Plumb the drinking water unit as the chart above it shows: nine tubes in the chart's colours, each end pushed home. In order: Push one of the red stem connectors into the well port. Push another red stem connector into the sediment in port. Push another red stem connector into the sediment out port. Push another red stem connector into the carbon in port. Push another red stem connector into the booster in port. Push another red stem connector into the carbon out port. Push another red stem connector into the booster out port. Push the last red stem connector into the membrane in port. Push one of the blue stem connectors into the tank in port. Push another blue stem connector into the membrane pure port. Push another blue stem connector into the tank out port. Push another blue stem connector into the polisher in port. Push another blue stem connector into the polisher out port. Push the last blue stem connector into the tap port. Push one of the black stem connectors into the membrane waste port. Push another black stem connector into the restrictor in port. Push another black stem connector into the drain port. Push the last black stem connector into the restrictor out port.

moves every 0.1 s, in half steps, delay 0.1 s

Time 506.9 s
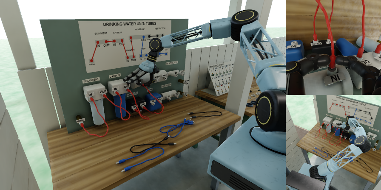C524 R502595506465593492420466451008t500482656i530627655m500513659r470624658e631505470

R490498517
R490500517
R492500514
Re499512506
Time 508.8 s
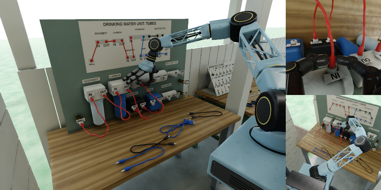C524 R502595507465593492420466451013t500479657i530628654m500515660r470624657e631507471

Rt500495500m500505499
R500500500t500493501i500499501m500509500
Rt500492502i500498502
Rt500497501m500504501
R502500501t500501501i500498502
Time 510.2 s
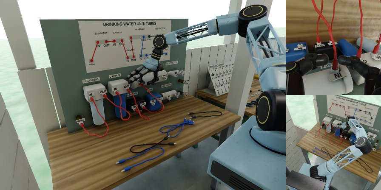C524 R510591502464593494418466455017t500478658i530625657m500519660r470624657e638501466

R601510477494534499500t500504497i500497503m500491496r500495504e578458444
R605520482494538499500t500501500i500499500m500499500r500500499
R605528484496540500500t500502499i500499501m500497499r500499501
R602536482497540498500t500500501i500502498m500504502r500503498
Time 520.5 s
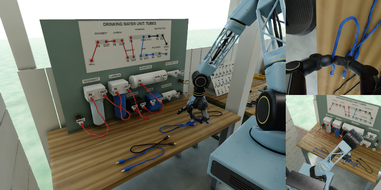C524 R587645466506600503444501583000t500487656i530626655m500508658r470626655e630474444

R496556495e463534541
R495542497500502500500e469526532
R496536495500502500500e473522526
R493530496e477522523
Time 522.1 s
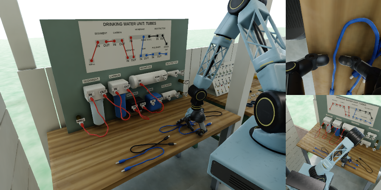C524 R585660464506600504448500585024t500476658i530625657m500524660r470625657e621483455

Rm500497500
Rm500497500
Rt500501500m500499499
Rt500507499i500497502m500496498r500497502
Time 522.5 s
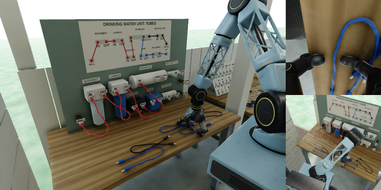C524 R585660464506600504448500585031t500469658i530625657m500524660r470624657e621483455

Rt500510497i500494506m500492496r500493506
Rt500512496i500493506m500488494r500492506
R500488500t500509497i500492506m500491496r500492506
R501468498t500497502i500504497m500507504r500506495
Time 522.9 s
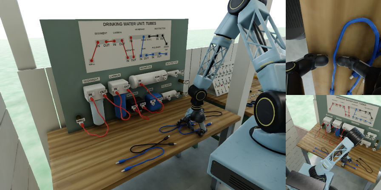C524 R585660464506600504448500585013t500479655i530621660m500515655r470617663e621483455

R513454506i500507494r500508494
R535452516i500507494
R551458524497500501500t500497501i500501499
R556468527i500501499r500501499
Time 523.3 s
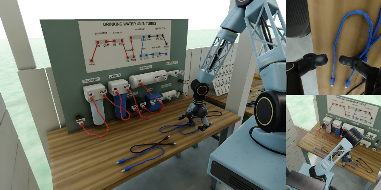C524 R589652466507600504448500585025t500475658i530624658m500523660r470624657e625477448

R544480520e549492481
R523492512e527498490
Re508500498
hold
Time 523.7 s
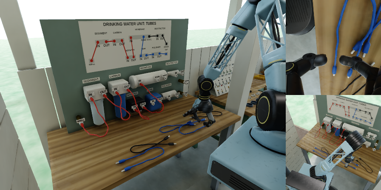C524 R597648470506600503448500585026t500474658i530623658m500523660r470625657e635474444

R500500500
R502498504
R513494524500506500500
R525490548501514498500
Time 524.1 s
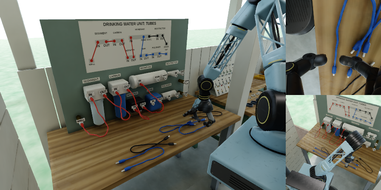C524 R597648470506600503448500585026t500474658i530623658m500523660r470625657e635474444

R539490575501532498500e536514506
R544488590502546497500e533518511
R547482596502554497500e530518511
R544480590502550497500e519514511
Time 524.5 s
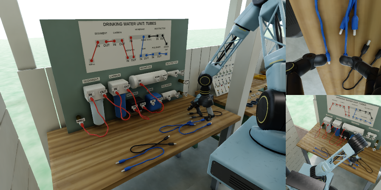C524 R605646486509600502470500595026t500474658i530623658m500523660r470625657e641477445

R531502565502536497500e506520520
R516526535502518497500e495528527
R504530512501506498500e492520521
R502512504e493506508
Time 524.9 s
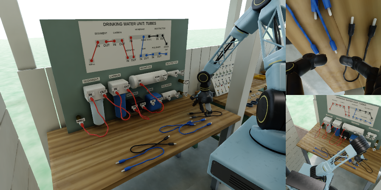C524 R610647497511599500492501600026t500474658i530624658m500523660r470625657e644481449

Re497498501
hold
hold
R490520497499512497500
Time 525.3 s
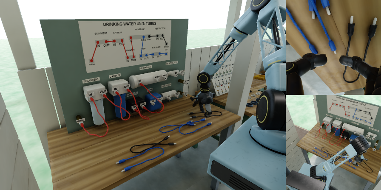C524 R610648498511599501492500600026t500474658i530624658m500523660r470625657e644482450

R485540493499522497500
R483552494499522497500
R492548498500514500500
R497540498e489528526
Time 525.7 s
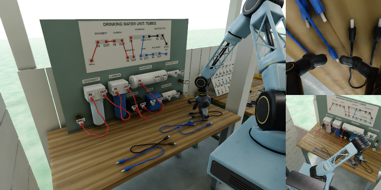C524 R608657497512599498505501600026t500474658i530624658m500523660r470625657e638487456

R498534499e493522519
R498520499e493514512
Re495504504
Ri500502498
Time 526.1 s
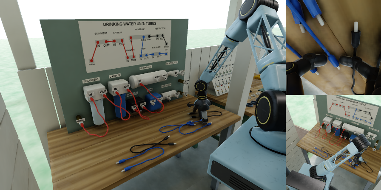C524 R608661496512599499506500600025t500475657i530624657m500523659r470625657e637490458

Rt500500501
hold
Rt500503501i500500499m500497501
Rt500504501m500496501
Rt500504501
R500504500498500499500t500503501m500496501
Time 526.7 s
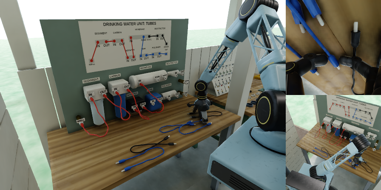C524 R608661497512599499506500600020t500477657i530623659m500521660r470625657e636489458

Rt500503500m500495500
Rt500501499i500502498m500496498r500499501
R501506498498500499500t500508496i500499501m500486493r500494505
Rt500514493i500495504m500478487r500493506
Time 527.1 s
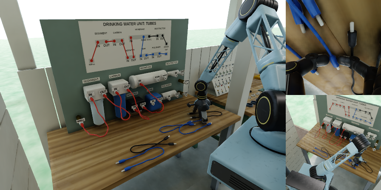C524 R608661497512599500506500600015t500479658i530622659m500518660r470625657e636489458

Rt500515492i500491507m500476486r500493506
Rt500515492i500489509m500477487r500492506
Ri500489508r500492506
Rt500515492i500490508m500477486r500492506
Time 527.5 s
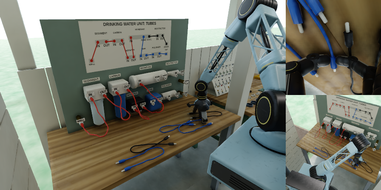C524 R608661497512599501506498600009t500482656i530620661m500514658r470618662e635489458

Rt500516492m500476486r500492506
Ri500505495m500476485r500506495
R500506496i500509492r500510491
R500506496i500507493
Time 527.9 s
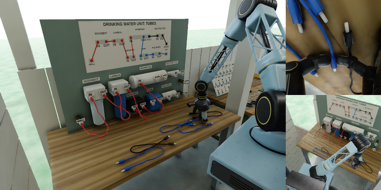C524 R608661497512599502506498600008t500483657i530619662m500514659r470617664e635489458

hold
Ri500505495
hold
hold
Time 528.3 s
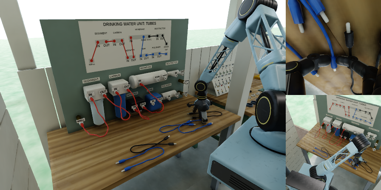C524 R608661497512599500506499600008t500483657i530623658m500515659r470626655e636489458

Ri500501499
hold
hold
R498474499498498499500
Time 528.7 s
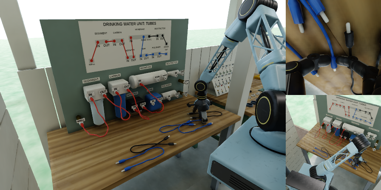C524 R608661497512599499506500600008t500483657i530624657m500515659r470626655e636490458

R496444500498492499500i500502498e521468469
R483416509497476501500e530458458
R470410515496458500500e530462458
R453414523494442499500
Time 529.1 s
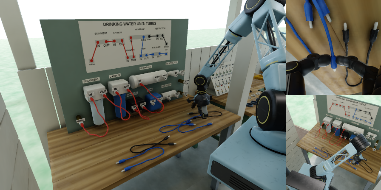C524 R606649498512599500495501600008t500483657i530624658m500515659r470626655e639484453

R443426524495432497500
R431442526501428498500
R416456526507428500500e484490495
R399470523513430501500e474494501
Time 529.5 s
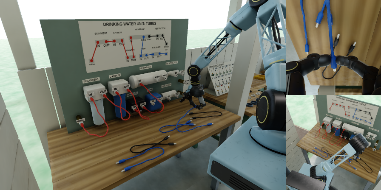C524 R591634503512599507445501583008t500483657i530624658m500515659r470626655e639479448

R392482521519434504500e463494503
R386492518524440507500e458494503
R384500514525442513500
R383508511522442518500
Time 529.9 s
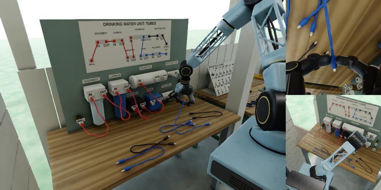C524 R568632508501597524415488551008t500483657i530624658m500515659r470626655e632478449

R391512511517440522500
R409514508509440524500e528536531
R427516505502442524500e561558542
R446518505498450522500e585578549
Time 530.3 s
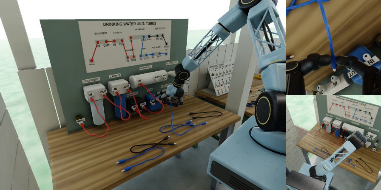C524 R550634509479594527405474516008t500483657i530624658m500515659r470626655e631482453

R460518501494456517500
R471516499492460514500
R477516500490462513500e585602542
R477516503488464512500e568602539
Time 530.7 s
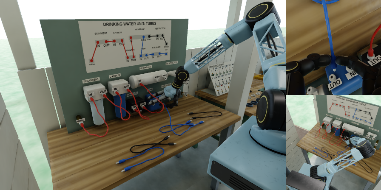C524 R541637509463592514407465487008t500483657i530624658m500515659r470626655e648499462

R474518505487462511500e549602539
R471518506487460511500e530602539
R467518513488462509500e509596538
R463512527490470505500e492584537
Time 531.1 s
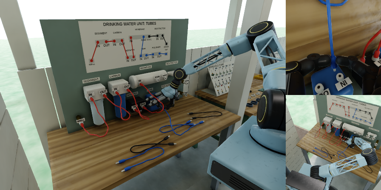C524 R535641509455589496417457466008t500483657i530624658m500515659r470626655e658519470

R467508531493482503500
R481504519496492502500
R495500504
hold
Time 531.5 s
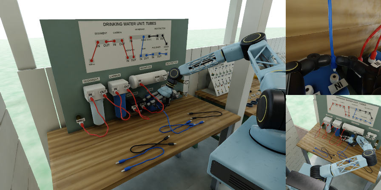C524 R530642514454588486422453458008t500483657i530624658m500515659r470626655e656532476

hold
R493500512498500503500
R487500522496500507500
R486502527
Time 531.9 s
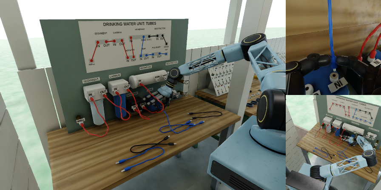C524 R530642515453587486423452459008t500483657i530624658m500515659r470626655e656533476

R488502521
R491500515
R493500512
R495500509
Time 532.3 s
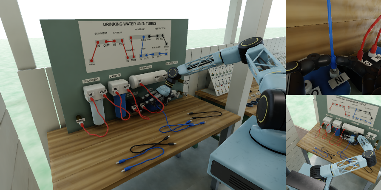C524 R527642519452586485423450459008t500483657i530624658m500515659r470626655e654538478

hold
hold
hold
R494498506503498502500
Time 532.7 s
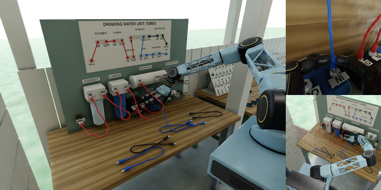C524 R527642520452586485423450459008t500483657i530624658m500515659r470626655e653538478

R489496507506496501500
R487496511506498501500
R486498512503500502500
R487498518503500502500
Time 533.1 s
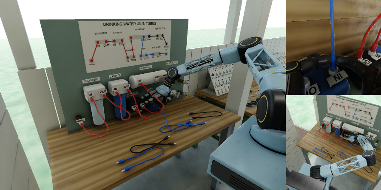C524 R526642521451586487424451457008t500483657i530624658m500514659r470626655e653537478

R485500521503500502500
hold
hold
R496500502
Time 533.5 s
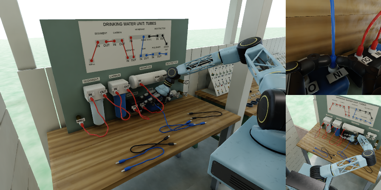C524 R525641522450586489425450457008t500483656i530624658m500514659r470626655e652538479

R499500497
R500502496
hold
hold
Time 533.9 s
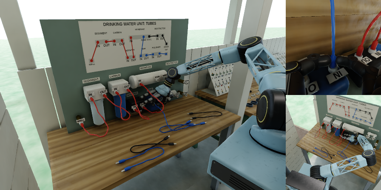C524 R525641522450586489425450457008t500483656i530624658m500514659r470626655e653537478

hold
Rt500508496i500501499m500487493
Rt500500499i500501500m500499500
Rt500499500m500499500
Rm500500499
Rt500499500
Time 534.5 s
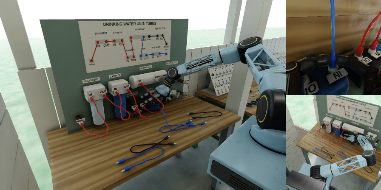C524 R525641522450586489425450456012t500481656i530624658m500516659r470626655e653537478

Rm500501500
Rt500495500m500505500
Rt500492501m500508500r500499501
R500500500t500491502m500508501
Rt500496501m500504501
Rt500499501m500501501r500499501
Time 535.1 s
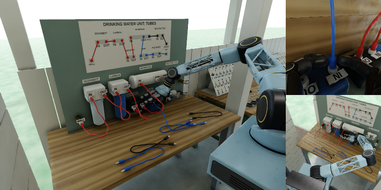C524 R525642522450586488425450456025t500475657i530624658m500523659r470626656e653537478

Rt500501500m500499500
hold
hold
R517486487
R536470475501502498500e539472479
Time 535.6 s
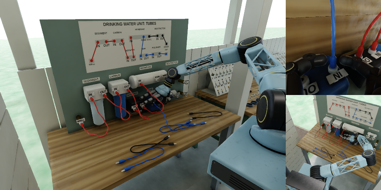C524 R525641522450586488425450456026t500474658i530624658m500524660r470625657e653537478

R558454465501506494500e547442465
R565452462501508491500e545426457
R573450465504514486500e545422453
R580454464505520480500e537414447
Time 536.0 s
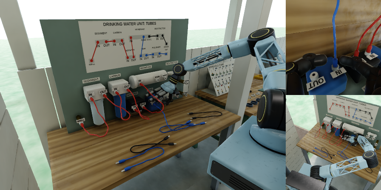C524 R537633515453588492421454459026t500474658i530624658m500523660r470625657e661526472

R587458461505530473500e525406443
R585466456504538470500e516410442
R574476451503542469500e501418449
R565486451501544471500e475412452
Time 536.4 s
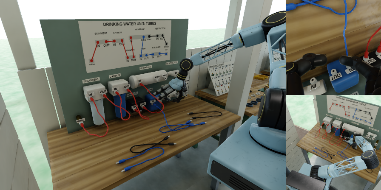C524 R556625506472596506405474481026t500474658i530624658m500523660r470625657e668504458

R558492446502544471500e447402452
R562496437500548469500e432398450
R567498428497550470500e431408451
R570500423495546474500e446426453
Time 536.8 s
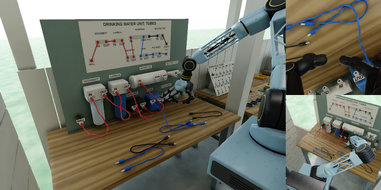C524 R569624493494599512401493514026t500474658i530624658m500523660r470625657e657485448

R573500422493540477500e464442455
R573500422493534481500e479454457
R565500427493528484500e489462461
R553500439496520488500e495472469
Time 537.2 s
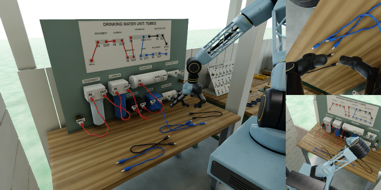C524 R583624480508599508407505536026t500474658i530624658m500523660r470625657e652476440

R538502457495512492500e499482478
R519502481e501494491
R506500494497502498500
hold
